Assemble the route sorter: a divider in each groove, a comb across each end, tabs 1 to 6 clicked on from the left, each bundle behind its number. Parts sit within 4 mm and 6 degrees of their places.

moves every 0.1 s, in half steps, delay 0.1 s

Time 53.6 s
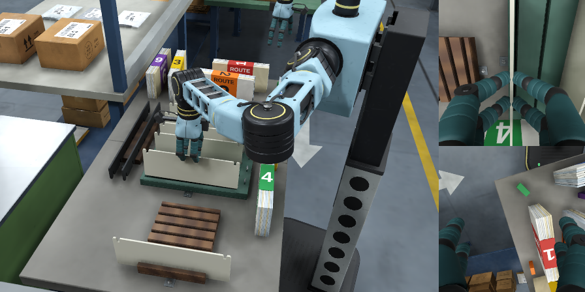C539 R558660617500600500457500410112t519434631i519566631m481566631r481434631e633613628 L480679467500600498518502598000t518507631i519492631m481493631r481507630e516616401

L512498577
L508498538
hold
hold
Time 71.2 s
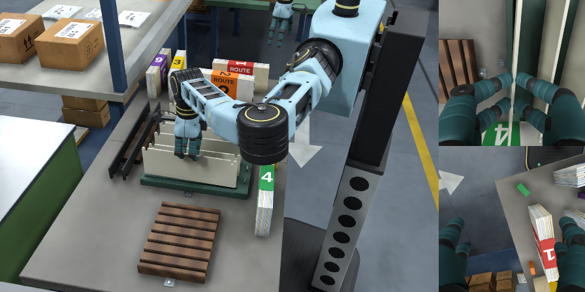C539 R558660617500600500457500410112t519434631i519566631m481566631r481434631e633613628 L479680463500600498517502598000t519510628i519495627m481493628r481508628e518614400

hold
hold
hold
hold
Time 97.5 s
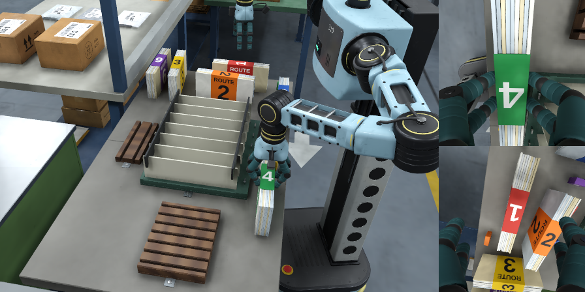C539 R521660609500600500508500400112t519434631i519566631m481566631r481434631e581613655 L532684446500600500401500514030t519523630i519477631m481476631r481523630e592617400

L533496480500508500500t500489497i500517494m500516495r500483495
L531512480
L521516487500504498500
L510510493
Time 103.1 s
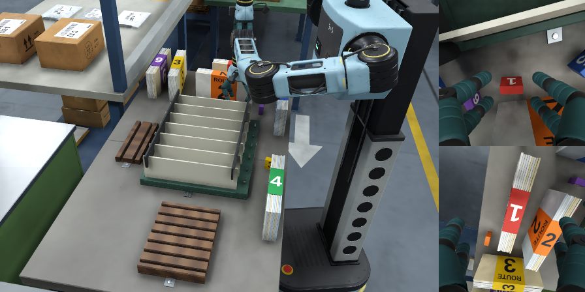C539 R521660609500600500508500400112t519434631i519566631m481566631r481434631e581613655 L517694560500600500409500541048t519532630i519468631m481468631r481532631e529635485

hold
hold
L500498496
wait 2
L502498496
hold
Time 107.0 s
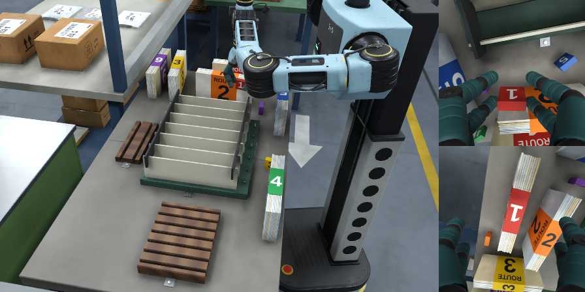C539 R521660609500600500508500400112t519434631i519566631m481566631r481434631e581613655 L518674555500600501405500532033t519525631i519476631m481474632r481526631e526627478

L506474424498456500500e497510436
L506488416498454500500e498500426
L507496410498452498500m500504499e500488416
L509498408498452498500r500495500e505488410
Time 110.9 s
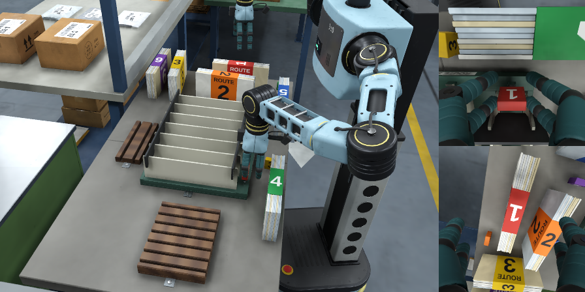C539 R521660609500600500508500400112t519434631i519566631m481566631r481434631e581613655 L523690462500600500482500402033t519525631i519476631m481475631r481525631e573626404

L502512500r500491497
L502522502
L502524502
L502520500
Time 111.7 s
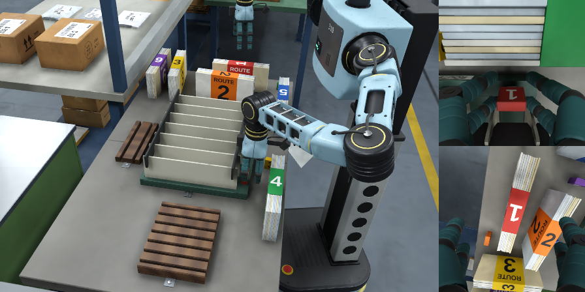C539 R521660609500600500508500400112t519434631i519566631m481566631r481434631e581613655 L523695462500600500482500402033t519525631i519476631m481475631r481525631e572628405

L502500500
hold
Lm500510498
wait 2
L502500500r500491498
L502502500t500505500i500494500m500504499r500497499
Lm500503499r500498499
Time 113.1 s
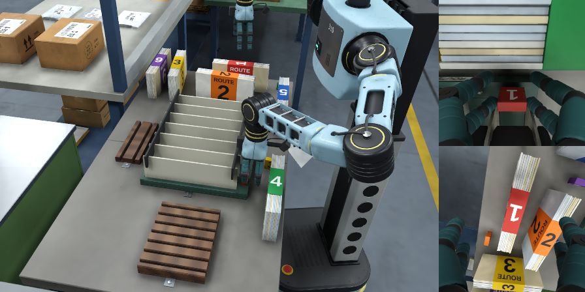C539 R521660609500600500508500400112t519434631i519566631m481566631r481434631e581613655 L523696462500600500482500402043t519529631i519470631m481474630r481527630e572628405

Lm500498500r500501501
Lm500497501r500502501
Lr500502501
hold
hold
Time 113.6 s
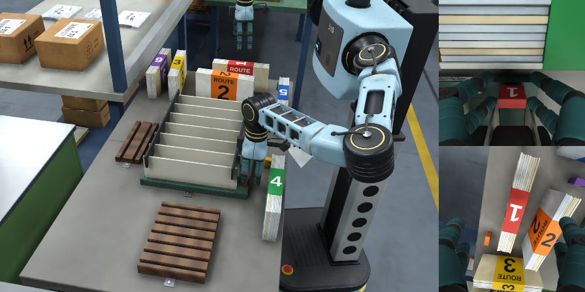C539 R521660609500600500508500400112t519434631i519566631m481566631r481434631e581613655 L523696462500600500482500402043t519529631i519470631m481471631r481529631e572628405

L502478500
L504462504
L507464528500498500500
L511482551
L510502547
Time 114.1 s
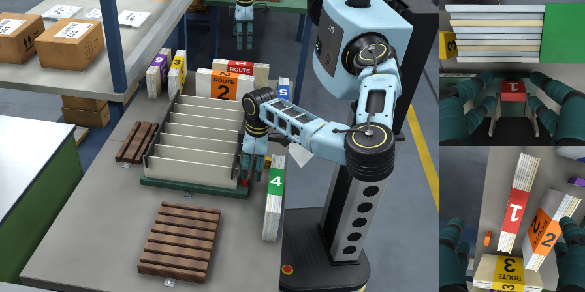C539 R521660609500600500508500400112t519434631i519566631m481566631r481434631e581613655 L524691465500600500482500402043t519530631i519470631m481471631r481529631e570628406

L507516526
L504528508
L504530502
L504526500
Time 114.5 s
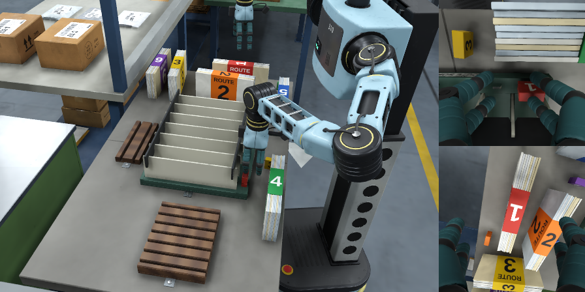C539 R521660609500600500508500400112t519434631i519566631m481566631r481434631e581612655 L524693469499600499483499402043t519530631i519470631m481471631r481529631e568630407

Lr500501501
hold
hold
Lr500499503
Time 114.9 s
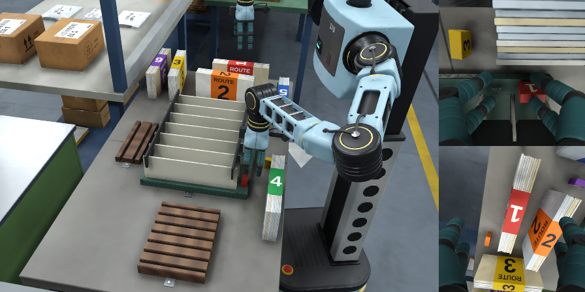C539 R522660609500600500508500400112t519434631i519566631m481566631r481434631e581612655 L524694470498600498483497402043t519530631i519470631m481471631r481531629e567631407

hold
R486498505500486500500t500512500i500488500m500488500r500512500 L502506498
R465498520500460500500 L502484498r500499504
R446498535500436500500t500511500i500489500m500489500r500511500 L502454496
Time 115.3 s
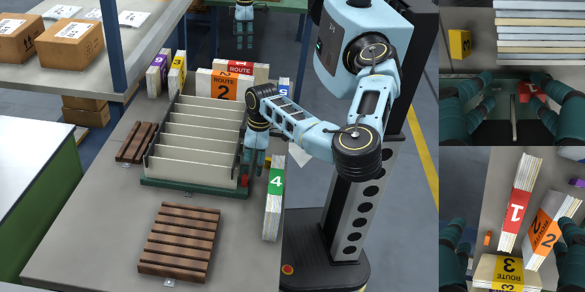C539 R519660610500600500516500401099t519443632i519558632m481558632r481442632e580613655 L524693470498600498483498402043t519530631i519470631m481471631r481530631e567631407

R436498545500424500500t500510499i500490499m500490499r500510499 L502420494
R435498551500418502500t500511500i500489500m500489500r500510500 L507392490r500500499
R435500551502418502500t500511500i500489500m500489500r500511500 L511376483
R435504551502416502500t500512500i500489500m500489500r500511500 L516376463
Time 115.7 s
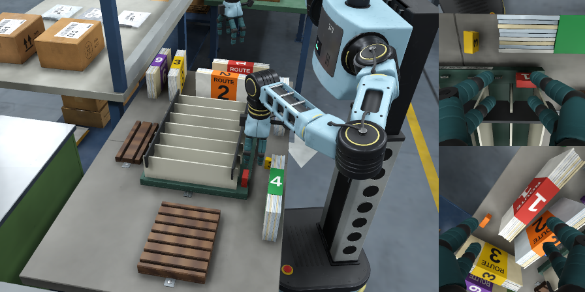C539 R508660618501600499559499419075t519455631i519546631m481546631r481453631e574614655 L525677468499600500483500402043t519530631i519470631m481471631r481530632e569625405

R437510547502416502500t500512500i500489500m500489500r500511500 L523386437
R442520541502416502500t500506500i500489500m500489500r500511500 L533414412
R448532537502416502500t500505500i500496500m500496500r500504500 L542446390
R454546534502424502500i500495500m500495500r500505500 L546474380
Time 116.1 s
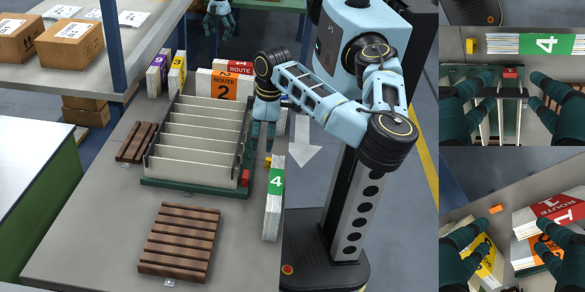C539 R497663626501600499590499457054t519465631i519535631m481535631r481464631e568615654 L529661455499600500483500402043t519530631i519470631m481471631r481530632e583617401

R460564532502438502500t500504499i500496499m500496499r500504499 L544490380
R464586528502458502500t500509499i500487498m500487498r500513498 L535496404e600474503
R471608522t500503499i500496499m500496499r500504499 L523498443
R477620517t500498500i500501500m500501500r500499500
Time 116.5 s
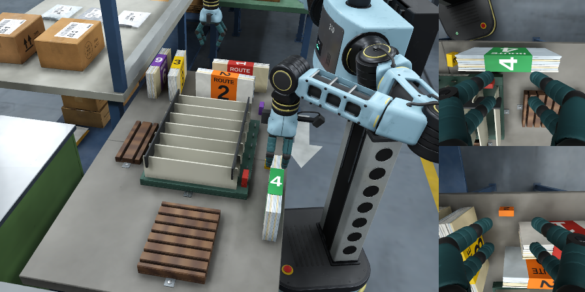C539 R490676631501600500599499484039t519472630i519528630m481528630r481472630e563618652 L535660439499600501482501402043t519530631i519470631m481471631r481530632e602611401

R487620511
R496596508t500497501
R500556502
R504524500
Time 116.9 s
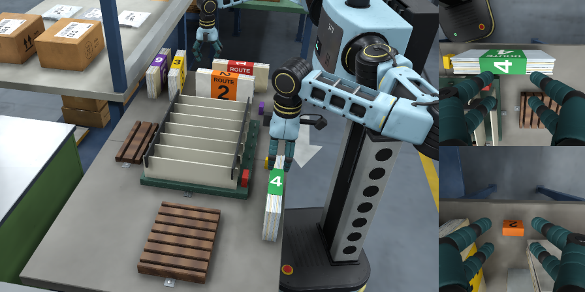C539 R488693632501600500599499485048t519467631i519532631m481532631r481468631e561622651 L535660438500600500482500402043t519530631i519470631m481471631r481530632e602611401

hold
hold
hold
hold
hold
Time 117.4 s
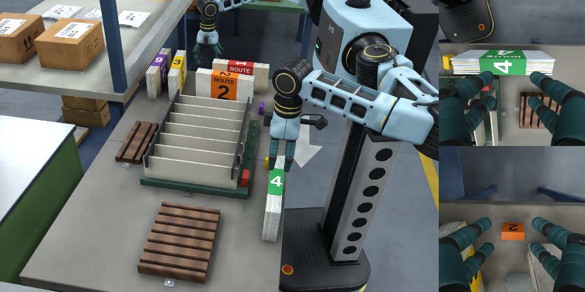C539 R489694632500600500599500485048t519468631i519532631m481532631r481468631e561622651 L535660438500600500483500402043t519530631i519470631m481471631r481530632e602611401

R504514500500504502500
R506530498500510502500
R506546498500510500500
R504552498
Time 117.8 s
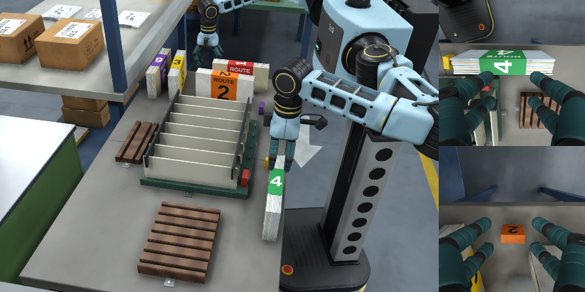C539 R489698632500600500598500481048t519468631i519532631m481532631r481468631e561623651 L536660438500600500483500402043t519530631i519470631m481471631r481530632e602611401

R502538500
hold
hold
Rt500505500i500495500m500495500r500505500 L502498498
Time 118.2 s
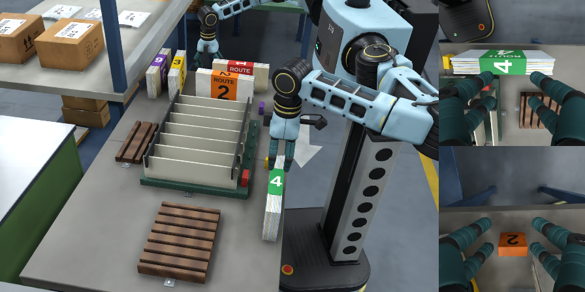C539 R489703632500600500598500480048t519468631i519532631m481532631r481468631e560625650 L535660438500600500483500402043t519530631i519470631m481471631r481530632e602611401

hold
Rt500505500
Rt500505500i500495500m500495500r500505500 L502500500
Rt500503500i500497500m500497500r500503500
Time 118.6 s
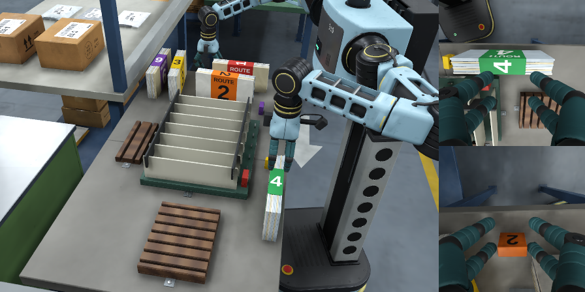C539 R489703632500600500598500480038t519473631i519527631m481527631r481472631e560625650 L535660438500600500483500402043t519530631i519470631m481471631r481530632e602611401

Rt500508498i500489498m500489498r500511498
Rt500503499i500497499m500497499r500503499
Rt500499500i500500501m500499500r500502500
Rt500497501i500503501
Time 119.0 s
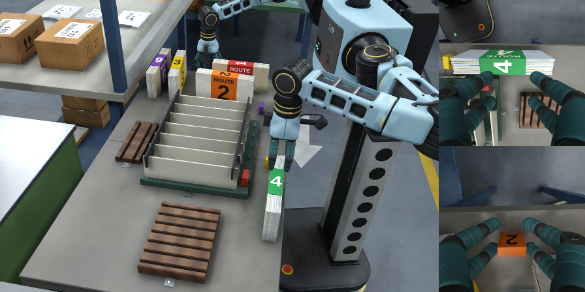C539 R489703632500600500598500480028t519478630i519522630m481526631r481474631e560625650 L535660438500600500483500402043t519530631i519470631m481471631r481530632e602611401

R502492500
R502482500m500498500
R502460500m500497500
R502438498r500503500
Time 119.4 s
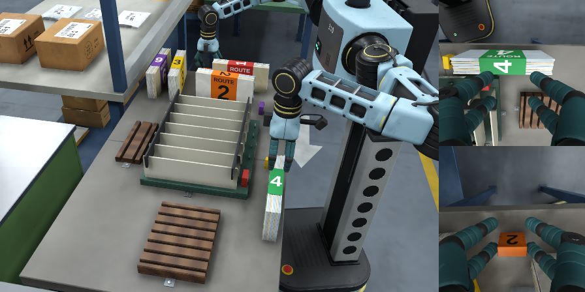C539 R489700632500600500598500480032t519476631i519524631m481526631r481474631e560624651 L535660438500600500483500402043t519530631i519470631m481471631r481530632e602611401

R502416498
R502402500m500497500
R502394500m500496500
R502394500r500504500
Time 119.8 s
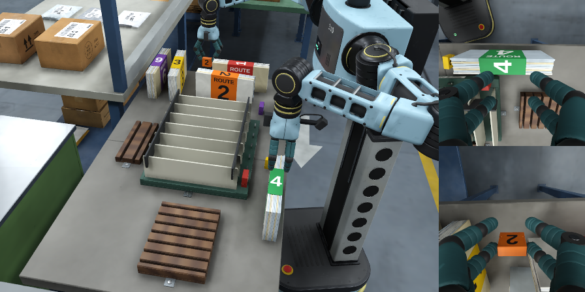C539 R489685632500600500598500480032t519476631i519524631m481526632r481474632e563620652 L535660438500600500483500402043t519530631i519470631m481471631r481530632e602611401

R502400500m500496499
R502414500r500504499
R502442500m500496499
R502470500
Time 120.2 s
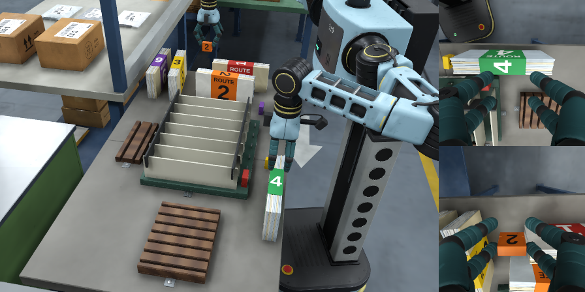C539 R489670632500600500598500480032t519476631i519524631m481525632r481474632e563618652 L535660438500600500483500402043t519530631i519470631m481471631r481530632e602611401

Rr500505499
Rm500495499
Rr500505499
Rm500495498
Rr500505498
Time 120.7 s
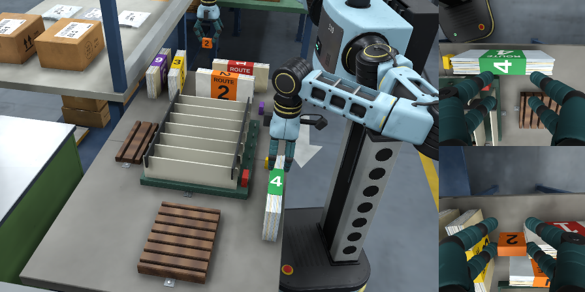C539 R489669632500600500598500480032t519476631i519524631m481525632r481475632e563618652 L535660438500600500483500402043t519530631i519470631m481471631r481530632e602611401

hold
R502500498
hold
Rm500494499r500506499
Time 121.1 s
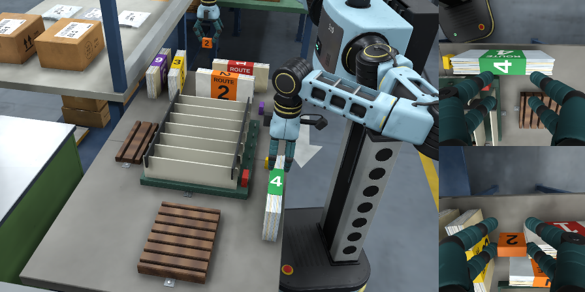C539 R489669632500600500598500480032t519476631i519524631m481525631r481475631e563618652 L535660438500600500483500402043t519530631i519470631m481471631r481530632e602611401

R502498498
hold
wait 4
Rm500493499r500507499 B499502500
B498504500
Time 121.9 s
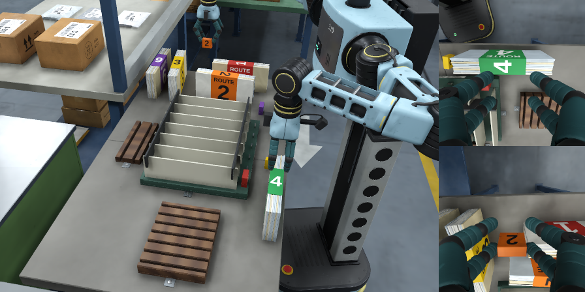C539 R489669632500600500598500480032t519476631i519524631m481525631r481475631e563618652 L535660438500600500483500402043t519530631i519470631m481471631r481530632e603611401

B498504500
B498505500
B497506500
B497507500
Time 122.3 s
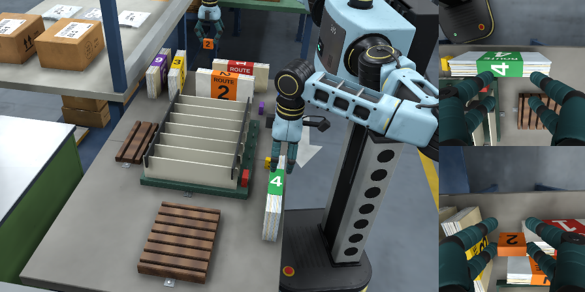C539 R490669630500600500598500480032t519476631i519524631m481525631r481475631e564618650 L537660435500600500483500402043t519530631i519470631m481471631r481530632e604611399

B497507500
B496508500
B496508500
Rm500492498 B496509500
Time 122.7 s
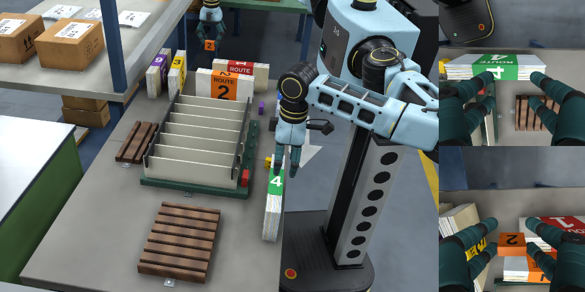C539 R492669626500600500598500480032t519476631i519524631m481525631r481475631e566618647 L539660432500600500483500402043t519530631i519470631m481471631r481530632e606611395

Rr500508498 B496509500
B495509500
B495509500
B495510500
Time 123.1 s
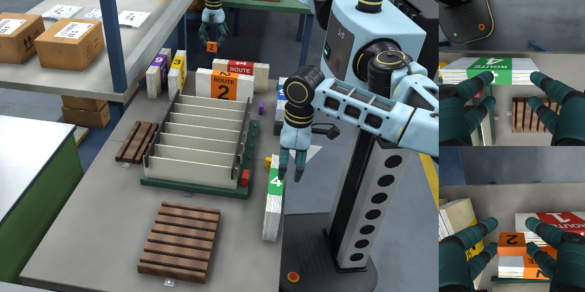C539 R495669622500600500598500480032t519476631i519524631m481525631r481475631e568618643 L541660428500600500483500402043t519530631i519470631m481471631r481530632e608611392

B496510500
B496509500
B496509500
B496509500
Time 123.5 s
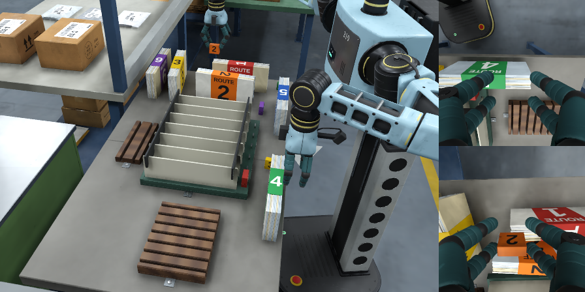C539 R497669618500600500598500480032t519476631i519524631m481525631r481475631e570618639 L543660424500600500483500402043t519530631i519470631m481471631r481530632e610611388

Rm500492498 B496508500
B496507500
Rr500509498 B497507500
Rm500491498 B497506500
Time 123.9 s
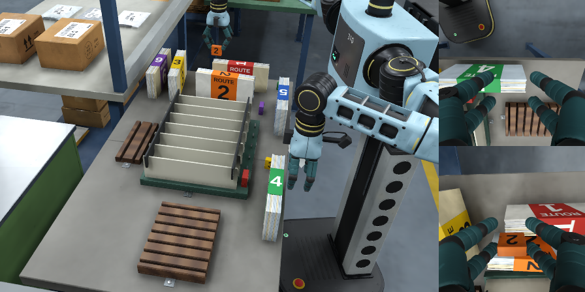C539 R499669615500600500598500480032t519476631i519524631m481525631r481475631e572618636 L545660421500600500483500402043t519530631i519470631m481471631r481530632e612611384

B498505500
B498504500
B498503500
hold
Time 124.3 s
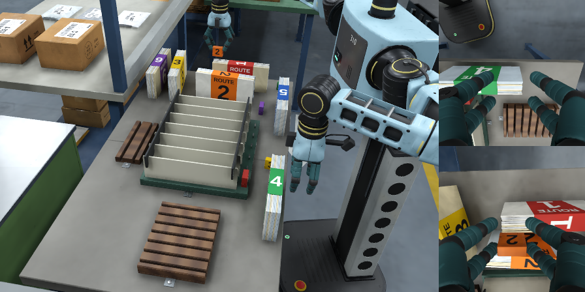C539 R500669613500600500598500480032t519476631i519524631m481525631r481475631e573618634 L546660419500600500483500402043t519530631i519470631m481471631r481530632e613611383

B500501500
hold
B500501500
B499502500
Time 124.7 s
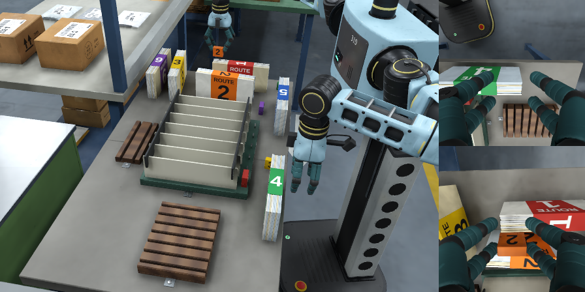C539 R500669613500600500598500480032t519476631i519524631m481525631r481475631e573618633 L546660419500600500483500402043t519530631i519470631m481471631r481530632e613611382

B498503500
B498504500
B498505500
Rr500510497 B497506500
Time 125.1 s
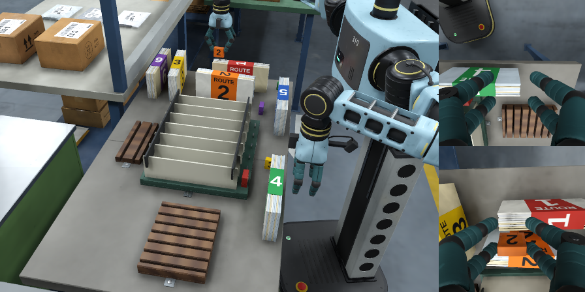C539 R501669612500600500598500480032t519476631i519524631m481525631r481475631e575618632 L547660418500600500483500402043t519530631i519470631m481471631r481530632e614611381

B497506500
Rm500490498 B497507500
B496508500
B496509500
